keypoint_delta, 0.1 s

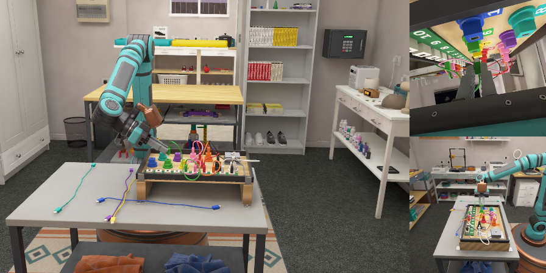R -129 432 1267, 85 53 -2, 2 0 100, 12. Camera 568, 1 29 96, 100 -2 0

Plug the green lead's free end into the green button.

R497509500500499513499499490
